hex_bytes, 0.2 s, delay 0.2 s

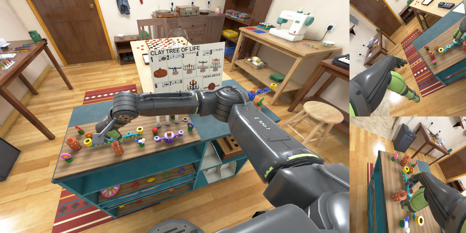R -233 441 308, 1 100 1, -93 0 36, 47, tips 15 17 124, 24 79 125, 6 79 125, -10 40 66, -21 39 59. L -485 269 138, 0 100 1, 30 1 -95, 96, tips 15 12 123, 21 -106 124, 4 -106 125, -13 -107 122, -28 -104 102. Base. Camera 533, 0 71 71, 100 0 0

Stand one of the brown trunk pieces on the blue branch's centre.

8067FB88A800800800802800800800800800800800800800800800800800800800800800800800800800000800800800800800800800800800800800800800800800800800800
